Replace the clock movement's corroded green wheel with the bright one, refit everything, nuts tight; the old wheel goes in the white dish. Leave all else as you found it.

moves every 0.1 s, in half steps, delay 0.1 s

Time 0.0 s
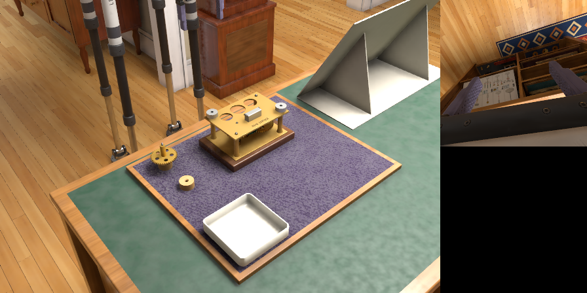C539 R483638561500600499583500556110e539587632

hold
B503498500
B512493500
B524486500
B535478500
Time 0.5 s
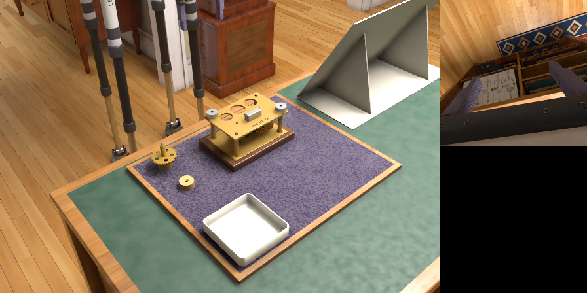C539 R484637558500600499583500556110e539587630

B544473500
B551469500
B555467500
B556466500
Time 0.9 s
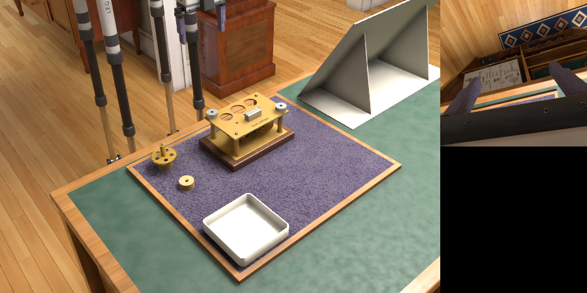C539 R485637536500600499583500556110e540587610

B553467500
B548470500
B541475501
B532481501
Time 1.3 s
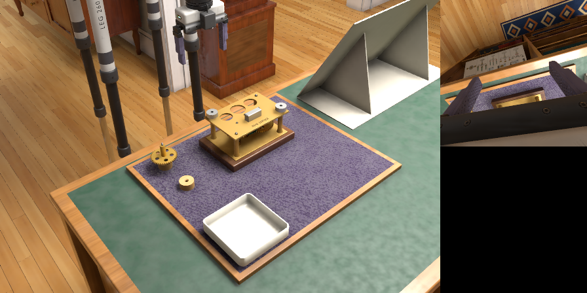C539 R485638513500600499583500556110e541587584

B520488500
B508495499
hold
hold
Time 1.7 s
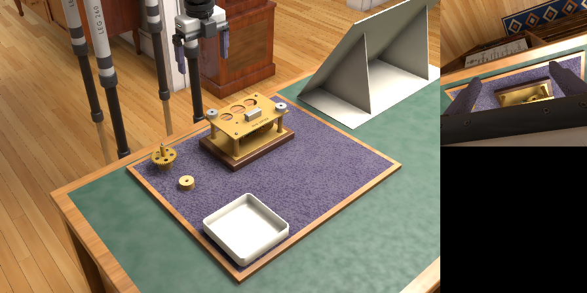C539 R486638502500600499583500556110e542587573

hold
hold
hold
hold
R501502481500504500460
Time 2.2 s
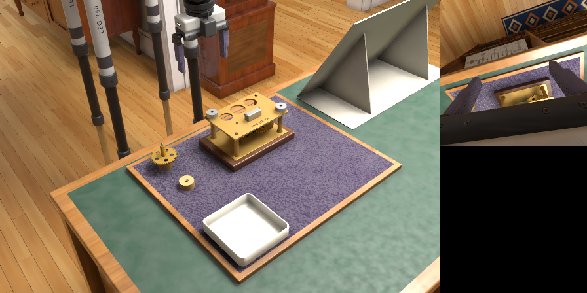C539 R486638502500600499583500556110e542587573

R503506460500510500460
R504510435500516500460
R504512418500520500500
R504514407500522500460
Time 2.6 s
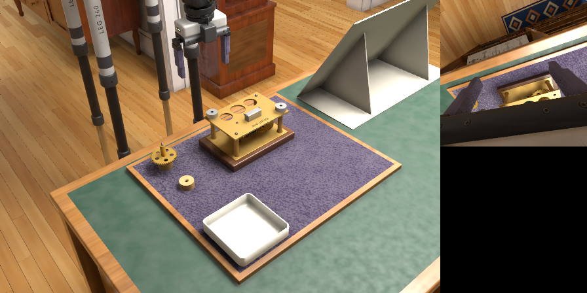C539 R487639495500600499586500551102e541587567

R505516405500522500460
R506516408500522500463
R506512412498522499500
R504510429498518499500
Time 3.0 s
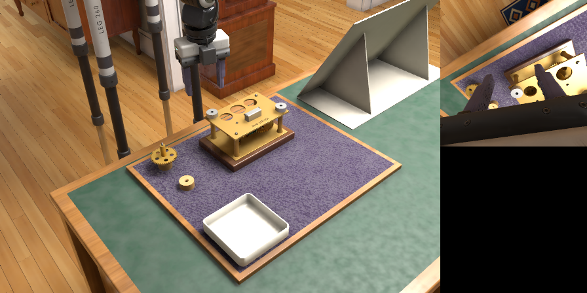C539 R488642476500600500593500537059e538589550

R503506449498512499500
R502504473
hold
hold
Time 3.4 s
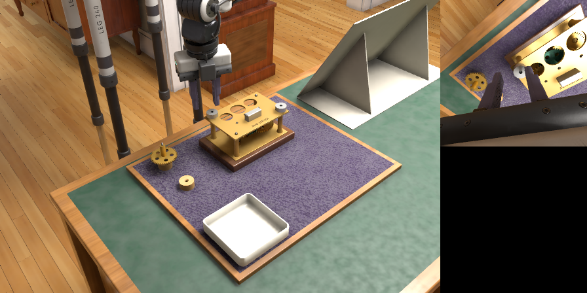C539 R488643465500600500596500528036e536590541

hold
hold
R511506498
R520514497
R518526498
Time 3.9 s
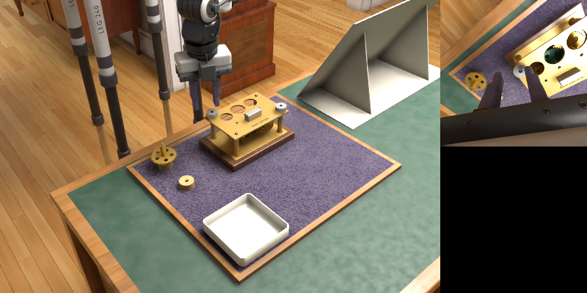C539 R489644465500600500596500528036e536590542

R507534498
R501526498
hold
R500500500
